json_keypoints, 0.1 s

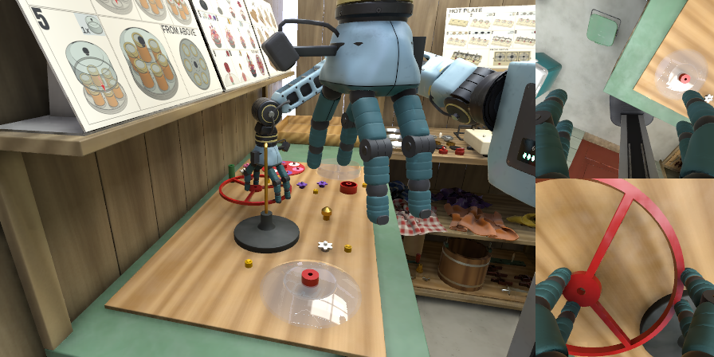R 471 -484 63, 1 0 -100, -53 85 -1, 108, tips 20 -61 131, 19 63 131, -19 62 130, -19 -58 131. L 517 77 316, 0 0 -100, 0 -100 0, 112, tips 19 66 131, 19 -66 131, -19 -66 131, -19 66 131. Base. Camera 672 341 427, -23 -90 -36, -97 25 -1
{"right": {"points": [469.4, -483.8, 183.2, 505.0, -538.3, 63.8, 436.9, -429.9, 62.7], "thumb": [20.0, -61.1, 130.6], "index": [18.6, 63.2, 130.7], "middle": [-18.6, 62.3, 130.5], "ring": [-18.6, -57.6, 131.2]}, "left": {"points": [517.4, 76.6, 435.7, 517.0, 10.9, 315.7, 516.9, 142.6, 315.8], "thumb": [18.6, 66.1, 131.0], "index": [18.6, -66.1, 131.0], "middle": [-18.6, -66.1, 131.0], "ring": [-18.6, 66.1, 131.0]}, "base": [0.0, 0.0, 0.000]}

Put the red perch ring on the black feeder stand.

{"right": {"points": [428.3, -457.6, 221.9, 458.8, -506.9, 102.5, 399.9, -409.8, 101.3], "thumb": [18.7, -42.0, 133.6], "index": [19.6, 34.2, 134.7], "middle": [-17.6, 32.4, 133.5], "ring": [-18.1, -31.9, 133.2]}, "left": {"points": [516.7, 76.7, 436.0, 516.4, 11.0, 315.9, 516.4, 142.7, 316.0]}}
